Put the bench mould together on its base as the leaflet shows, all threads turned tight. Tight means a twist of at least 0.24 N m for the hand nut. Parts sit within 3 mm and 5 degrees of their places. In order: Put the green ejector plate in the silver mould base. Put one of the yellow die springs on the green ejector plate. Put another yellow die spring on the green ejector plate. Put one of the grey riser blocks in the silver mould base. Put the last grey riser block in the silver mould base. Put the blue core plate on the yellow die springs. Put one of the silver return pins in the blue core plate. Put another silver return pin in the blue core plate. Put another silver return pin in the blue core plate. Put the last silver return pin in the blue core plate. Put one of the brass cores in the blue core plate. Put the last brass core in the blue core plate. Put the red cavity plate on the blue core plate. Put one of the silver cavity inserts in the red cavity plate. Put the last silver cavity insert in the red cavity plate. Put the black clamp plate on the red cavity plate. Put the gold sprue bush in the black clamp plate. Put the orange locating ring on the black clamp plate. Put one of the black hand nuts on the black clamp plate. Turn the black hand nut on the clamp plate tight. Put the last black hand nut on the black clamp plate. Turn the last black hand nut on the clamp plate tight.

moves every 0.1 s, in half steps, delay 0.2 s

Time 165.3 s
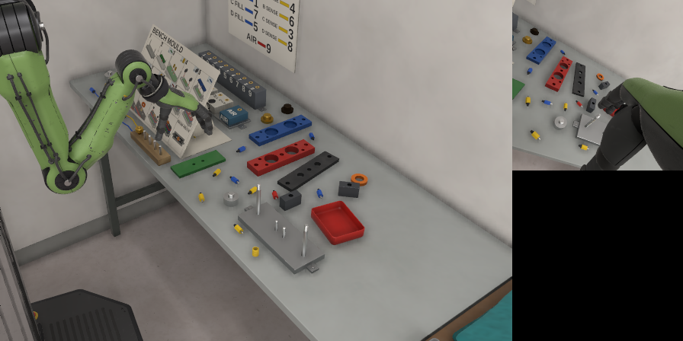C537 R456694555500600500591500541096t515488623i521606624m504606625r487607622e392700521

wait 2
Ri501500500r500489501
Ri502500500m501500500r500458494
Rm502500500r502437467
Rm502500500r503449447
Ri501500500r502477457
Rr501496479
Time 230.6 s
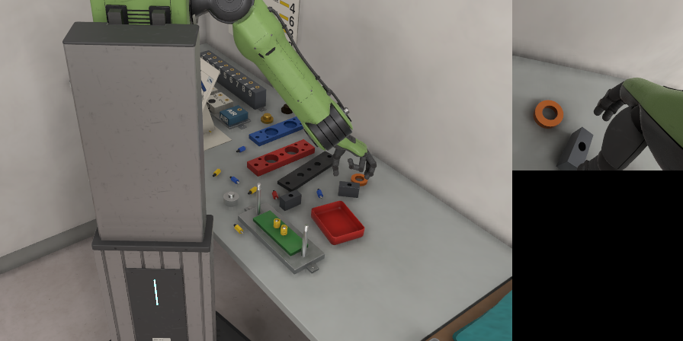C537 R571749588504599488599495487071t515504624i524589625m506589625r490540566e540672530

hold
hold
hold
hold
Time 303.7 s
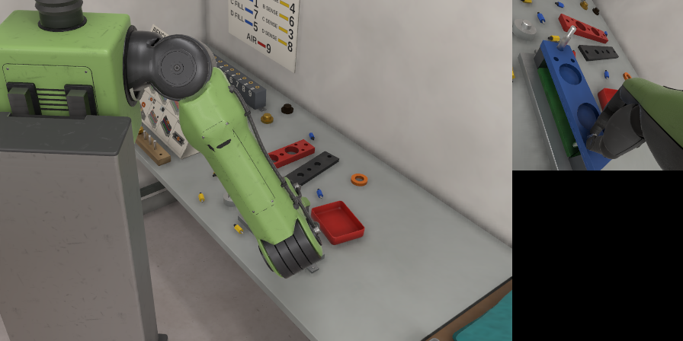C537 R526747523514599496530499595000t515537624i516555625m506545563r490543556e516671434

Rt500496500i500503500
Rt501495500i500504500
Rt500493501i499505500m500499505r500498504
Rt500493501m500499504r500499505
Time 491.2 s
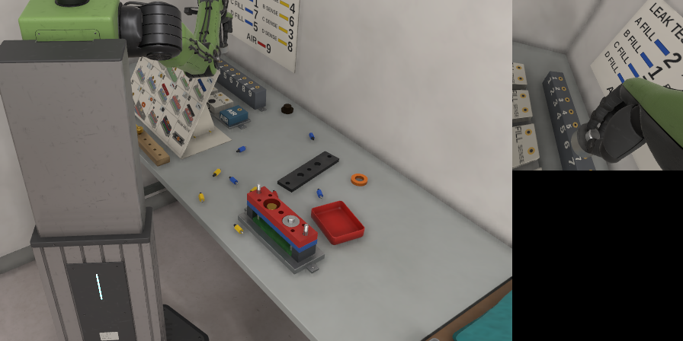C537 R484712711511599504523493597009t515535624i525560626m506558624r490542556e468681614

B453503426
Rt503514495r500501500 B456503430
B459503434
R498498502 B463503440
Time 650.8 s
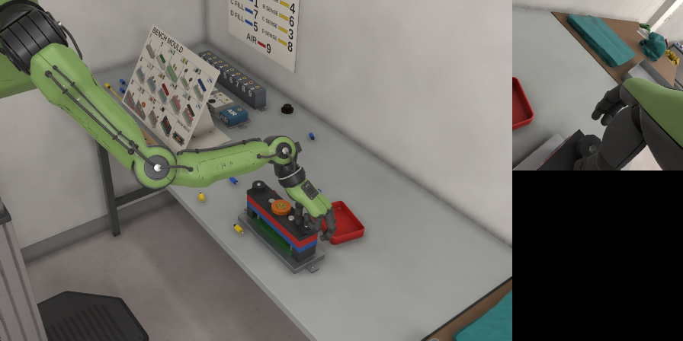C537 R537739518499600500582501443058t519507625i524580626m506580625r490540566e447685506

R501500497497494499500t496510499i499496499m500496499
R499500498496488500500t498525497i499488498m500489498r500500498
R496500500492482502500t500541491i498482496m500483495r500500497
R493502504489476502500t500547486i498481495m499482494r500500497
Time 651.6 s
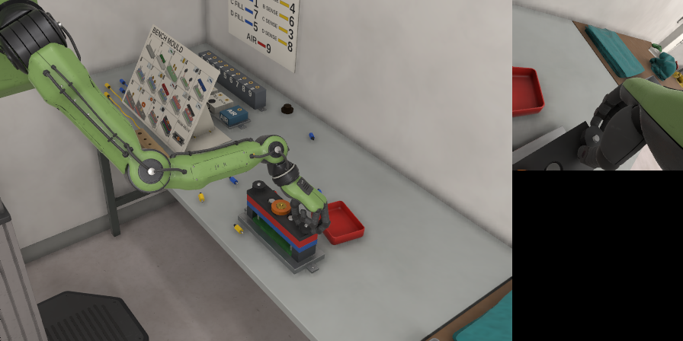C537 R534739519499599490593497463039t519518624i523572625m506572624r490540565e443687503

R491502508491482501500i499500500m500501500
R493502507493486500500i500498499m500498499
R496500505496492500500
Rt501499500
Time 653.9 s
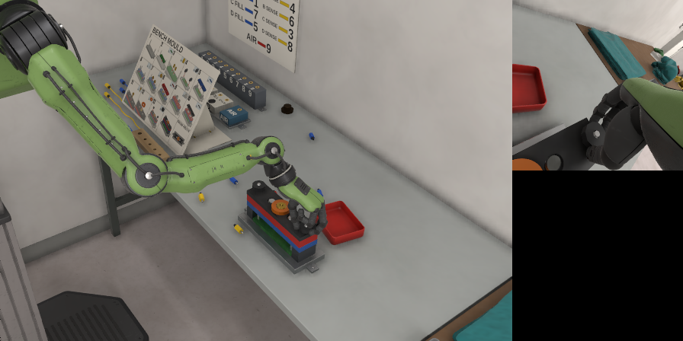C537 R532739520500600494590497457025t511527624i524569625m504565624r490540559e442688502

R501498497513528494500r500501498
R501498497513526494500
R499498498511526495500t515542480r500501499
R499498498508518498500
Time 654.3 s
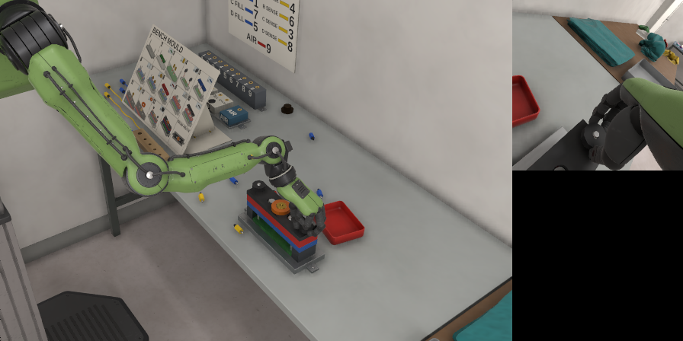C537 R533739520504600505578500438024t507527623i525566625m505565624r490542557e442688503

hold
Rt516543479r500501499
hold
R500500500502502499500
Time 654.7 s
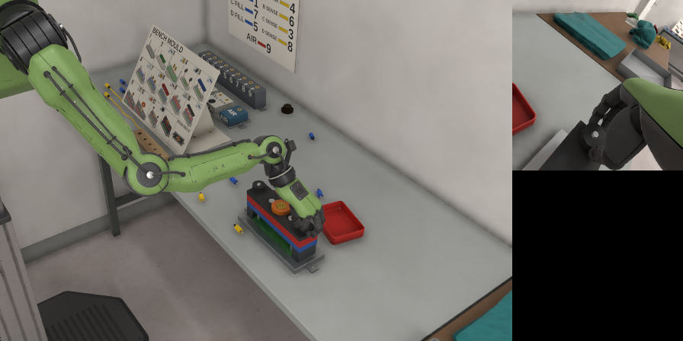C537 R533739519505600507575501434024t508527623i525567625m505565624r490543556e443688503

R503500501503508498500
R503498501506514499500t517543479i496479492
R501498502508518498500
R503500501508518498500
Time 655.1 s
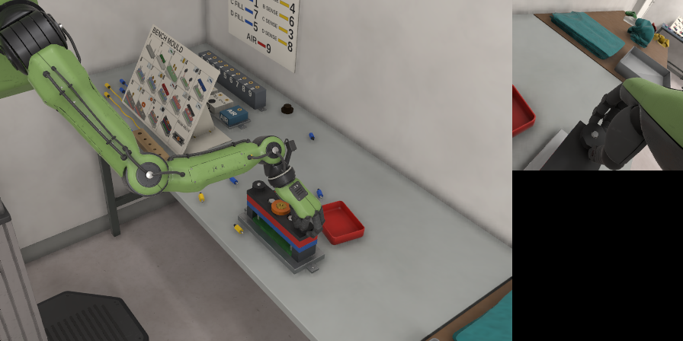C537 R532739519507599510571502429024t509527624i524567625m505565624r490543555e443688503

R503498501504512500500
hold
Rt517544478m500483493
R505498504502502499500
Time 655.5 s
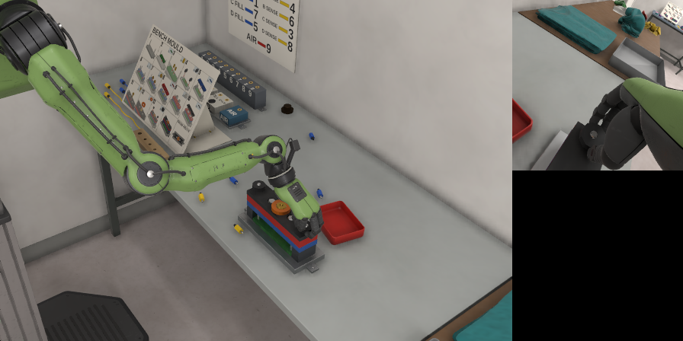C537 R532739519508599511566503425023t511526624i524567625m505562623r490543555e443688503

hold
Rt514539482i497481493m501489495
Rt506517496i498492498m500495499
Rt500499500i500501500m500501500
Rt500498500i500502500m500501500
Rt501497500i500503500m500503500
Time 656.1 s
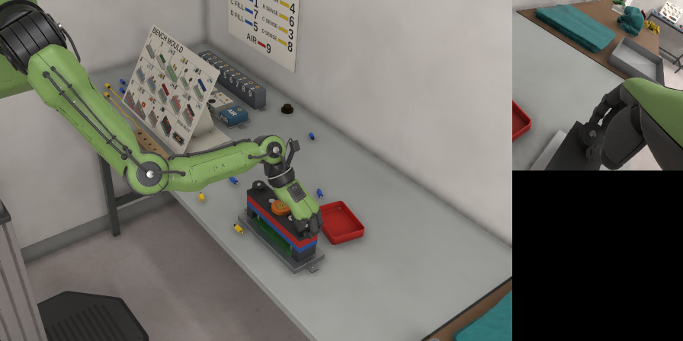C537 R532739519508599512565504424026t510524624i524568625m504563624r490543555e443688503

Rt501497500i500504500m500504500
Rt503491499i500509500m500511500r500498504
Rt504492500i500506500m501512501r500497506
Rt503496500i500503500m502509501r500498508
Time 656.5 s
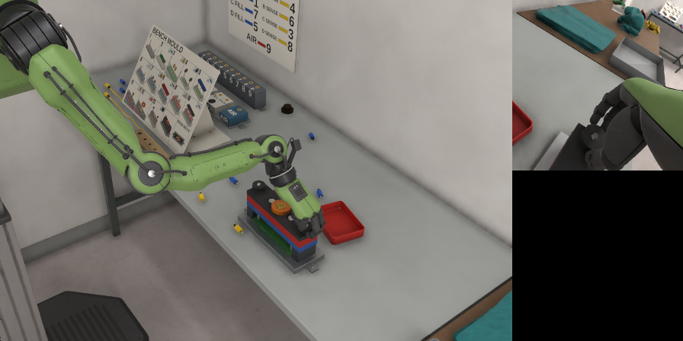C537 R533739520509599512565504424036t512520624i524573625m504568624r490543556e443687504

Rt502501500m502503501
Rt501503500r500500504
R498500501498494501500m500499500r500500503
R499502503494486501500m500499500
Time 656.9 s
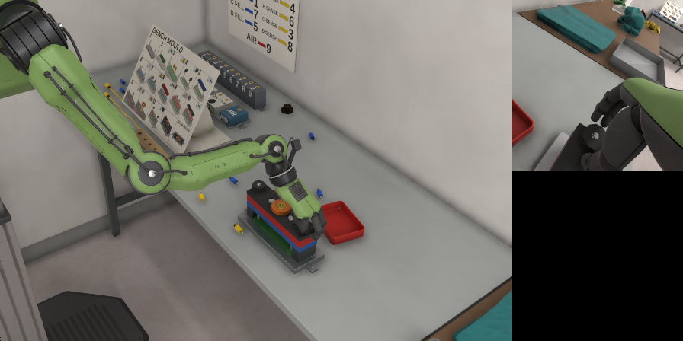C537 R533739520508599512566504425045t515517624i524576625m506577625r490540565e443687504

R499502503490480504500
R499500503489476505500
R500500504487472506500
R500502504486470504500
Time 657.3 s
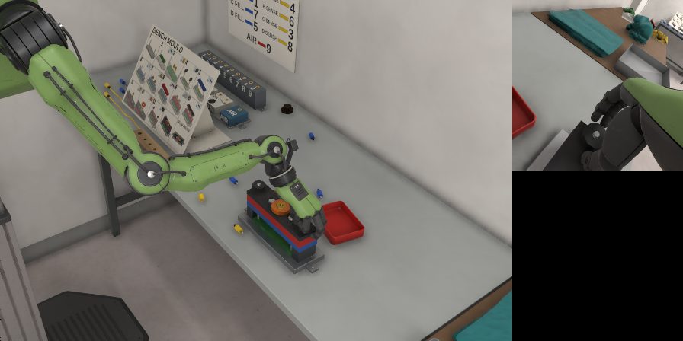C537 R533739520505600507575501434044t515518624i524576625m506576625r490540566e443688503

R499502503486470504500
R501500502486470504500
R501502502484472505500
R501502502484472505500
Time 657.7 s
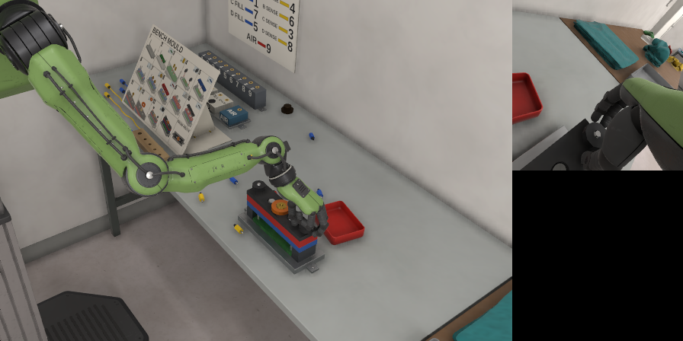C537 R533739520501600496589497455043t515518624i524576625m506576625r490540566e442688503

R498502501486474504500
R500502500488478503500t499500501
R499502498489482502500
R499504498491484501500
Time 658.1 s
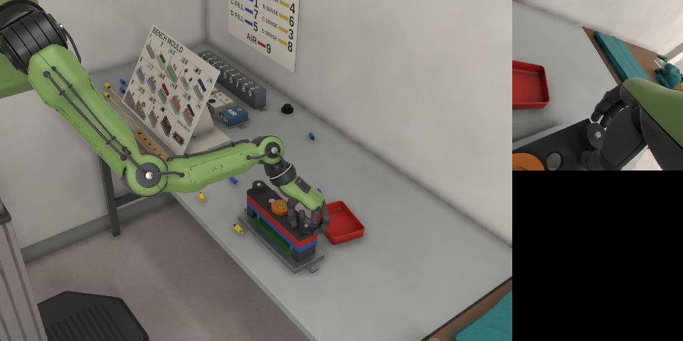C537 R533739520499599486596497473043t516518624i524576625m506576625r490540566e442688503

R499504498494490501500t498499500
hold
hold
Rt499502500i499498500m500498500
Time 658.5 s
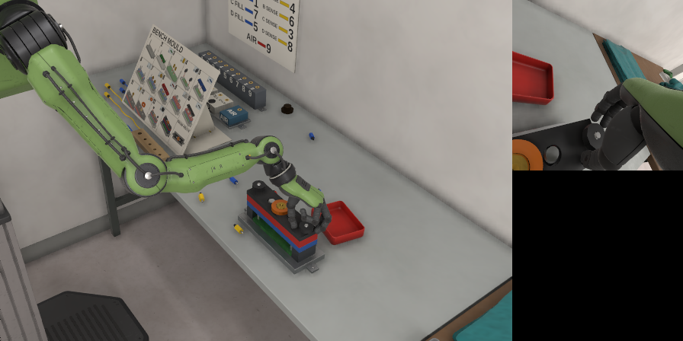C537 R533739520500598482598497479043t515518624i524576625m506576625r490540566e442688503

Rt500505500i499495500m500496500
Rm500496500
Rt500505500i500496500m500496500
Rt500505500i500496500m500496500
Rt500505500i500496500m500496500
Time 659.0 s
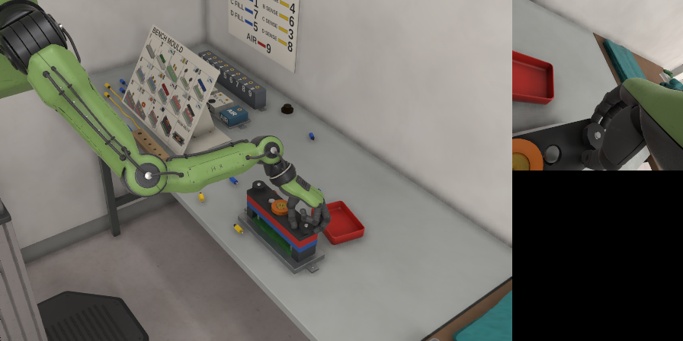C537 R533739520500598482598497479036t515521625i523571625m506572625r490540566e442688503

Rt500506500i500496500m500496500
Rt501506500i500501500m500501500
Rt501505499i500498500m500498500
Rt503522493i499489497m500490496r500500498
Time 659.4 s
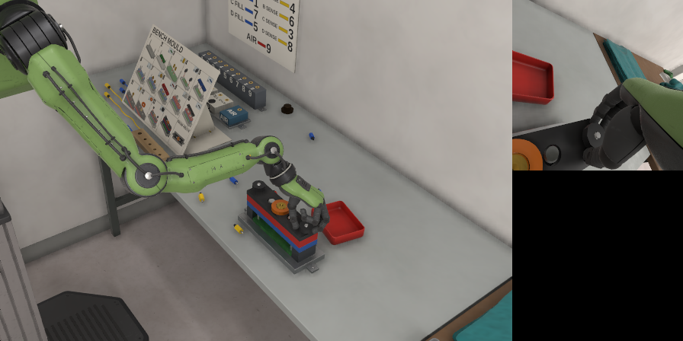C537 R533739520499598482598497479031t514524625i524570625m506570625r490540566e442688503

Rt505537485i498480494m499481493r500500497
Rt506544479i497476492m499478490
Rr500500497
R501502497506510499500r500500497
R502502496512520497500
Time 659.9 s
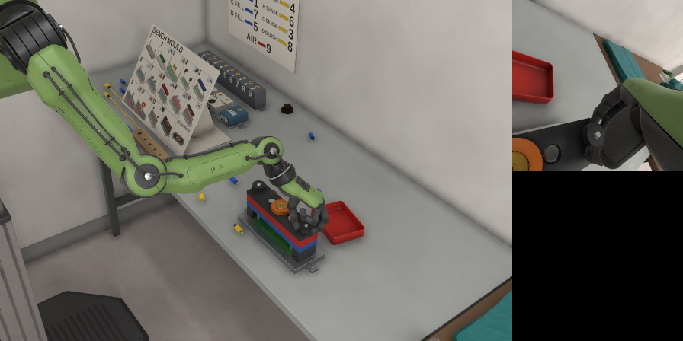C537 R533739520500598482598496479026t514526624i524568625m507567625r490541563e442688502

R501502494514526496500t508543479m498479490r500500497
R501502494515528498500
R500502493515530498500
R500500493514530496500t513543479r500501497
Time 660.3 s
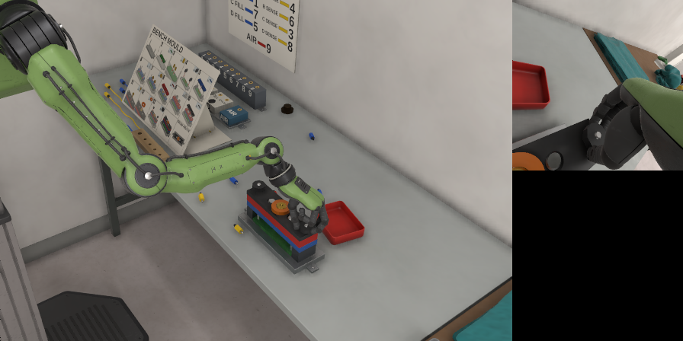C537 R533739521500600493592497461025t508526624i524566625m504568624r490541559e442688503

R499500494514530496500
R501500494514528496500
R501500494513528494500t516542479i496477491m502480491r500501499
R500500496513528494500
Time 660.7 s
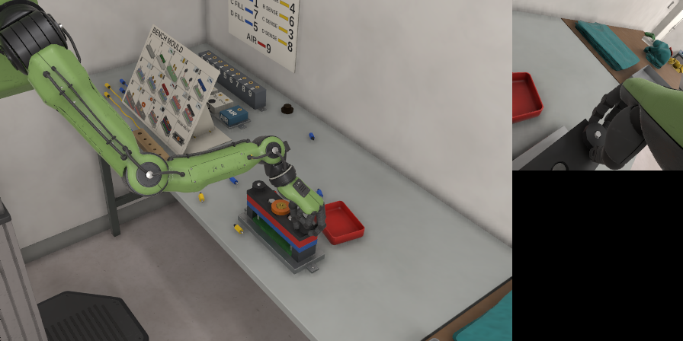C537 R533739520503600502582499443024t507528623i525566625m503566624r490542556e443688503

R501500497510522496500
Rt518542479m500480492r500501500
hold
Rt520542479i493477490
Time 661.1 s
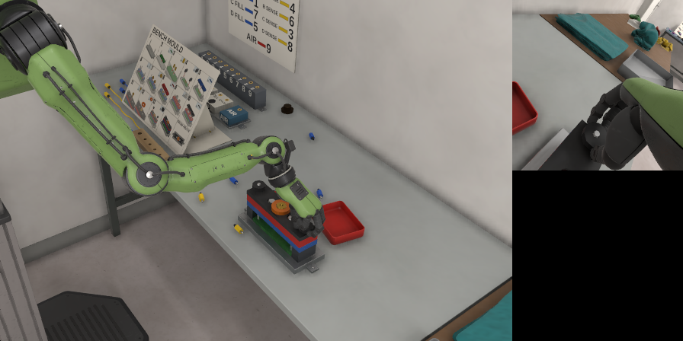C537 R533739520505600507576501435023t506528623i527566625m505566624r490543556e443688503

R503500498
R503500498503506498500t521542479i493476490
R502500499506512499500
R502500499506516499500t520544478i496475490m501482492
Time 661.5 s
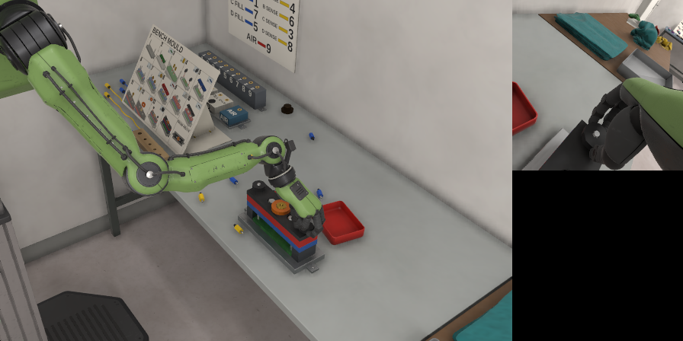C537 R533739520506600508575501434024t508527623i524567625m504565624r490543556e443688503

R503500501508518498500
Rt518544477m501485493
R508498505503506498500
hold
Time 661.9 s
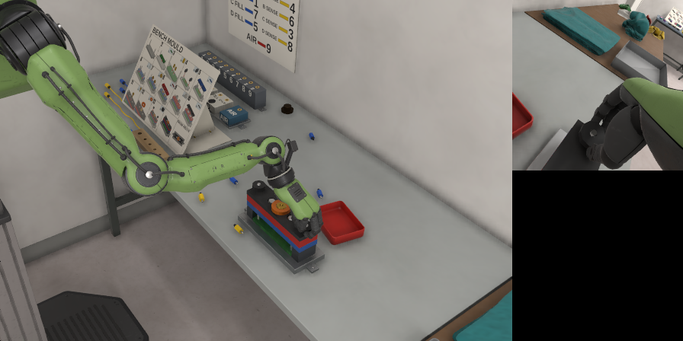C537 R532739519507599511568503427023t512527624i522568625m505563623r490543556e443688503

hold
R509498506505508497500
R509498506508516498500
hold
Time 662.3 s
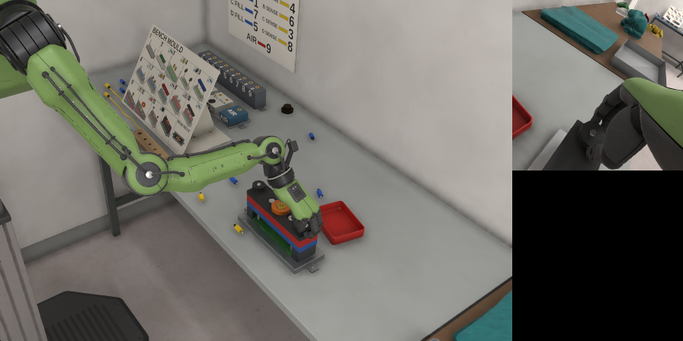C537 R532739519508599512567503426023t511527624i522568625m506563623r490543556e443688503

hold
Rt515534487i498480493m500489496
Rt506512497i499493498m500496499
Rt500499500i500501500m500501500
Rt501498500i500502500m500502500
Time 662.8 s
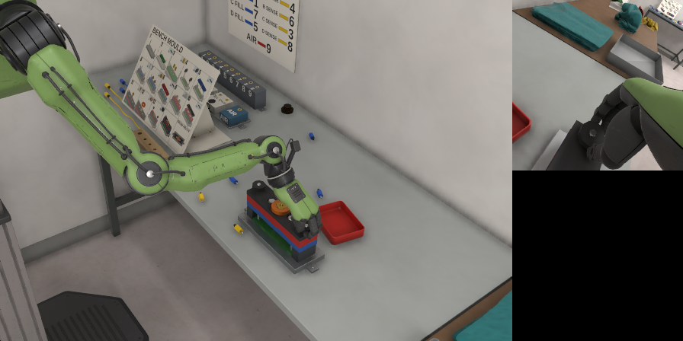C537 R532739519509599513563504423024t511527624i523568625m506563624r490543556e443688504

Rt502498500i500503500m500503500
R506498506502502499500t502498500i500504500m500503500
R502498503t503491500i500509500m500510500r500498504
Rt504491500i501506500m501511501r500499505
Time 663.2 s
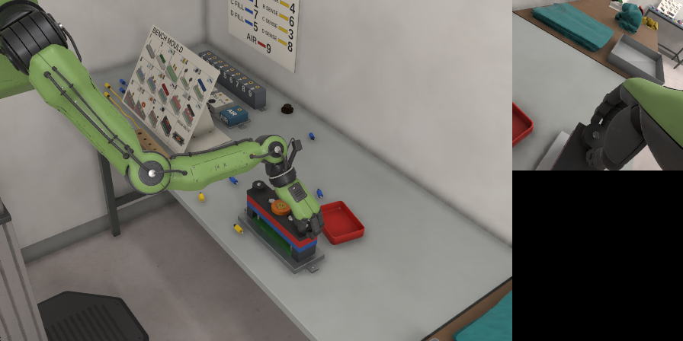C537 R533739520509599514563505422034t511522624i522573625m505569624r490543556e444687504

R499500498t504495500i501502500m501510501r500499505
Rt502500500m501501501r500499505
R500500500t501502500m500498500r500499505
R501500502497492502500r500499504
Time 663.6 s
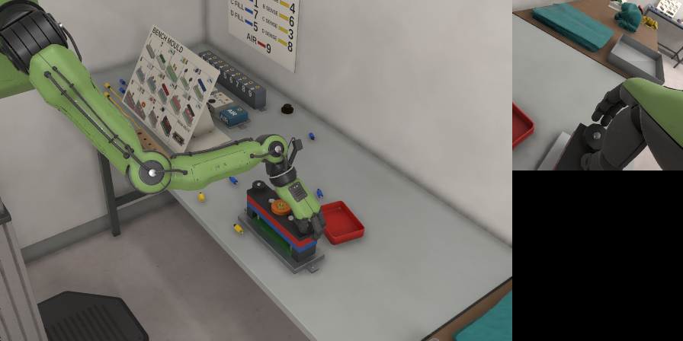C537 R533739520509599514563505422046t515516624i523576625m507578625r490541563e444687504

R499500503492482502500
R500502504490476504500
R500502504489474505500
R501500506487470506500
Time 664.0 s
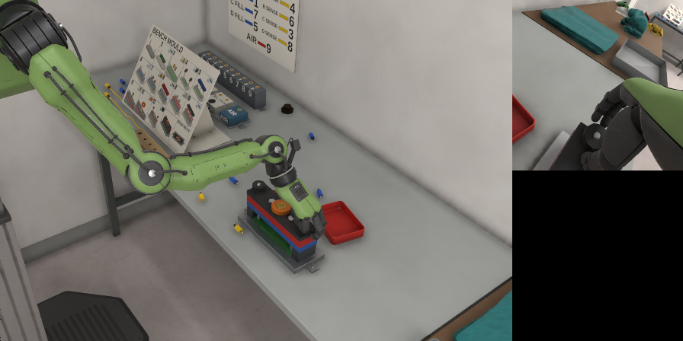C537 R533739520506599510571503429045t515517624i523576625m506577625r490540566e443688504

R500500504486468504500
R499502503486468504500t500501500
R499502503484468505500
R498502501484470505500
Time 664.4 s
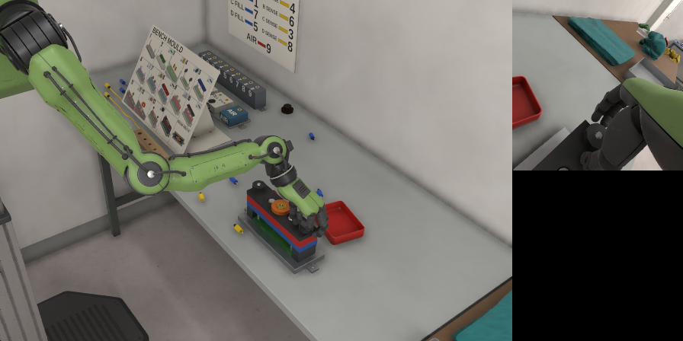C537 R533739521502600500585499448044t516517624i523576625m506577625r490540566e443688503

R500504500484470505500t498500501
R499504498486472504500
R499506498488476503500
R500506496489480502500t497499500
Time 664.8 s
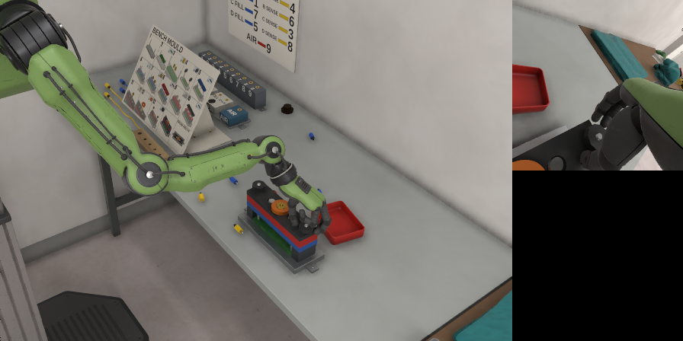C537 R533739521500599489595497468043t516518625i523576625m506577625r490540566e442688503

R499506494489484502500
hold
R499506494498498501500
Rt498499500
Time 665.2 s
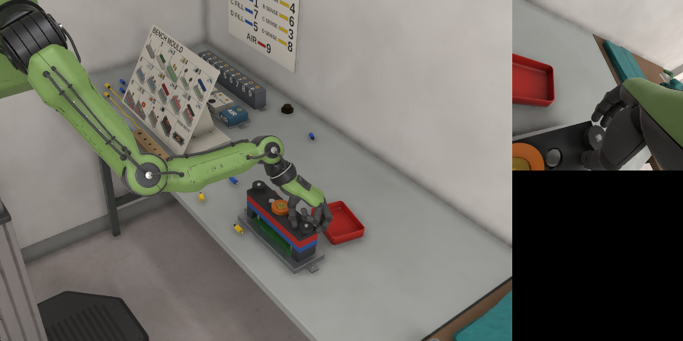C537 R533739521500598482598496480043t515518625i523576625m506577625r490540566e442688503

Rt500505500i500495500m500495500
hold
Ri500495500
Rt501505500i500495500m500496500
Rt501505500i500495500m500496500
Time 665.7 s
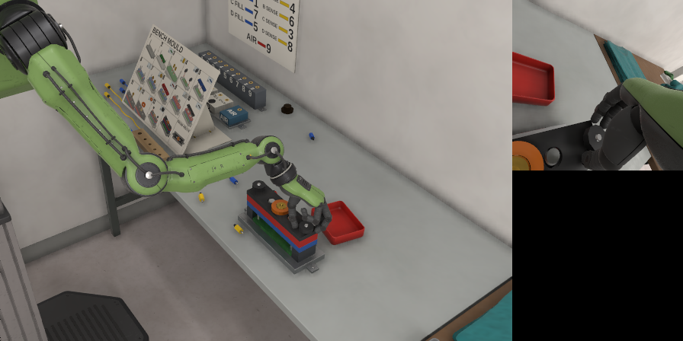C537 R533739521500598482598496480037t514520625i523572625m506572625r490540566e442688503

Rt500506500i500495500m500496500
Rt501506500i500495500m500501500
Rt501507500i500500499m500501500
Rt502511498i499496499m500495499
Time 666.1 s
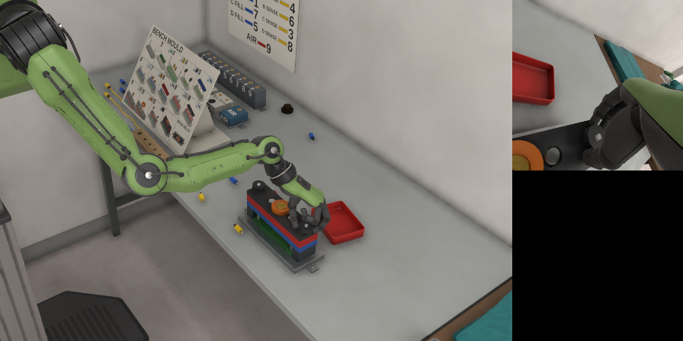C537 R533739521500598482598496480031t514523625i524567625m506570625r490540566e442688503

Rt503528491i498487496m500486496r500500498
Rt506542481i497478492m499479491r500500497
Rt506545478i497477491m499478490
R500504496503506498500t507545478i497477491m499478490r500500497
R500504493508518498500r500500497
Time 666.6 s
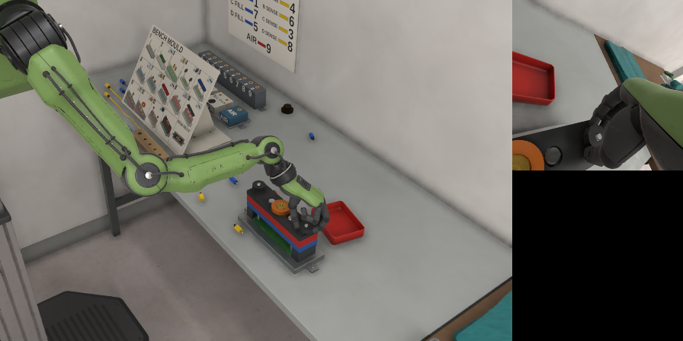C537 R533739521500598482598496480026t513526624i523565625m506568625r490540563e442688503

R502504492512526497500m499477490
R500504493514528496500r500500497
R499504491514528496500
R499504491514530496500
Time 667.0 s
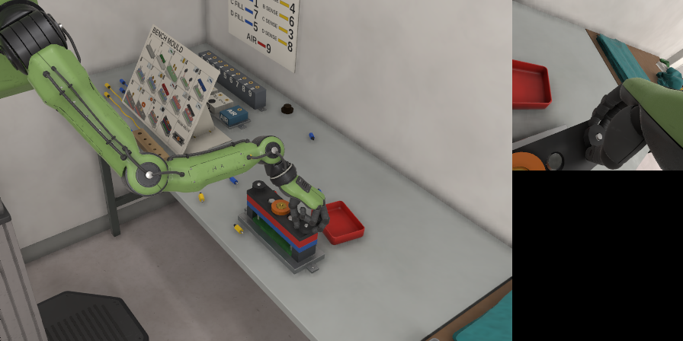C537 R533739521500600490594496466026t511525624i524564625m508569625r490540560e442688503

R499504491514530496500t513545478i496479492m497477490r500501498
R498502492514530496500
R498502492514530496500
R499502491514530496500t518544478m498476489r500501499
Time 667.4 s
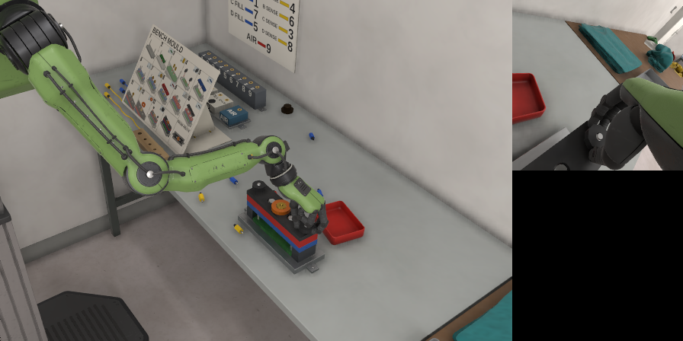C537 R533739521503600501585498447024t507527624i526563625m507569625r490541557e443688503

R498502492511524498500
R499502494504514500500t522544478r500501499
hold
Rt523544477i494480491
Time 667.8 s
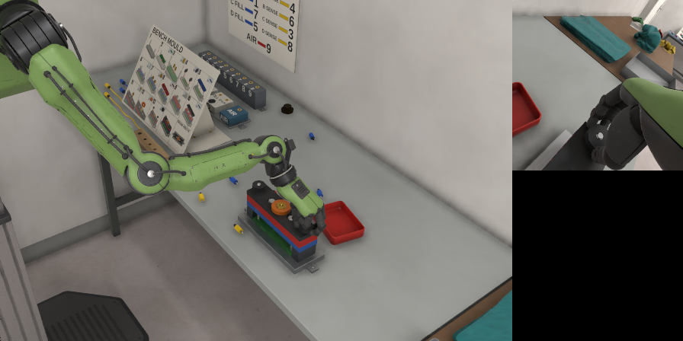C537 R533739521505600507577500436023t504527623i526562625m507569625r490542556e443688504

hold
Rt514524493i496489496m499487495
Rt499500500i501500500m500499500
Rt500499500i501501500m500501500
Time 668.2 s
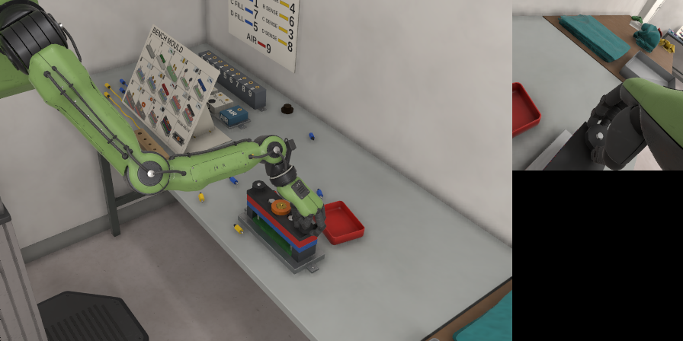C537 R534739521505600507577500436024t505526623i526563625m507569625r490543556e443688504

Rt500498500i500503500m500503500
Rt501498500i500503500m500504500
Rt503492500i500508500m500508500r500499502
Rt507488500i499513500m500509500r500499505
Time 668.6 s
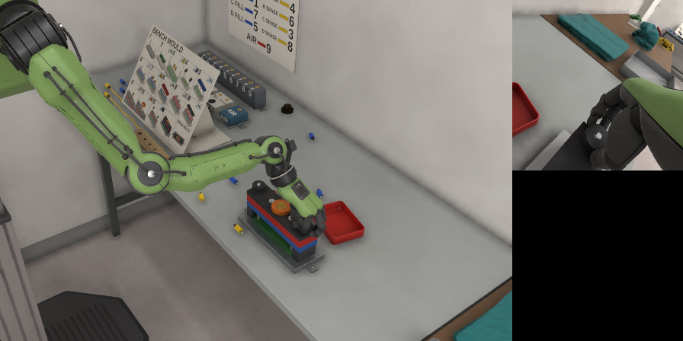C537 R533739520505600507576501435031t505523623i527567625m507573625r490543556e443688504

Rt510489500i497510500m500505500r500497506
Rt510493500i497505500m499500500r500498506
Rt504501501r500499505
R500490500500502500500t500503501
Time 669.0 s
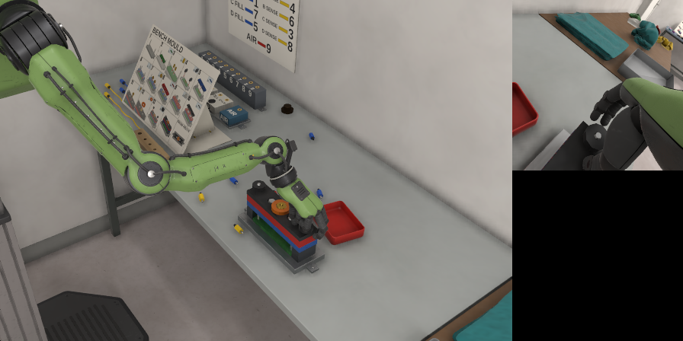C537 R533739520505600507576501435051t515512623i525578625m507579625r490540562e443688504

R500474500500506500500t499504501
R500454500499508498500r500500501
R500436500497508499500
R498426501494506499500t500493500i500507500m500508500
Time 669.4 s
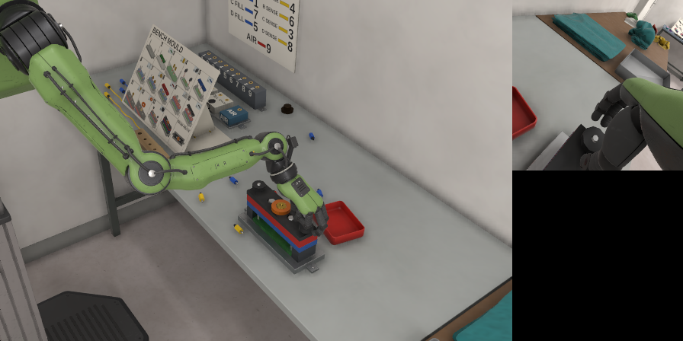C537 R533734520506600507573500432047t515515625i524578625m506577625r490540565e444687503

R499424503494502499500
R501432502494502499500
R501446502
R500466500
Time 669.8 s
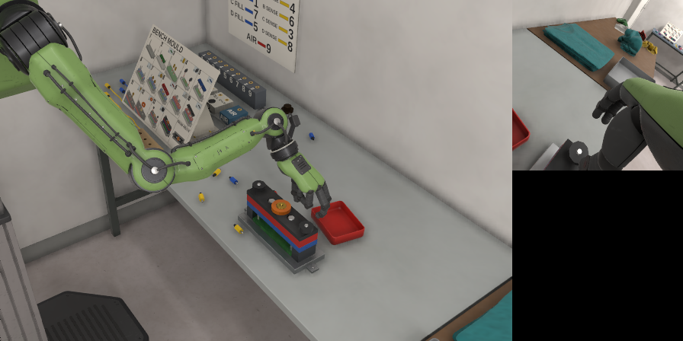C537 R533718520507600503571497430060t515509625i524584625m506585625r490540566e447683501

R500486500
hold
hold
R500500500500500500500
